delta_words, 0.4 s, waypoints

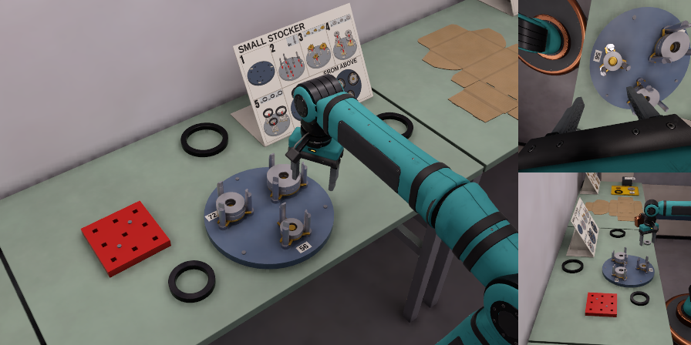R 104 906 917, 0 100 0, -91 0 42, 77. Camera 1899, -1 69 72, 100 2 0

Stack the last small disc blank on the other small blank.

R right 153 up 4 away 77 tipaway 0
